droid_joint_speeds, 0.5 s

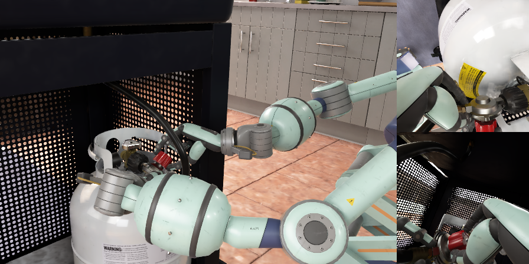R joints 66 -18 -93 64 -18 -58 107, 579 323 571, 60 43 -67, 71 11 70, 17, tips 18 26 124, 14 71 126, 7 44 66, -10 41 58. L joints 30 41 1 63 98 -99 103, 556 370 543, 29 -94 16, 6 18 98, 11, tips 15 -36 124, 20 -63 125, 4 -61 126, -13 -57 122. Torso joints 10. Camera 67 973 922, 52 -79 -32, -83 -55 3

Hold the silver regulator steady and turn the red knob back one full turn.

[-0.20, 0.04, -0.02, -0.10, -0.90, 0.21, -0.24, 0.97, 0.000, 0.000, 0.000, 0.000, 0.000, 0.000, 0.000, 0.002, -0.006, 0.000, 0.003, -0.004, 0.00, 0.00, 0.00, 0.00, 0.00, 0.00, 0.00, 1.00, -0.002, 0.007, 0.006, 0.001, -0.004, 0.002, 0.000, 0.000, 0.000, 0.000, 0.000, 0.000, 0.001]
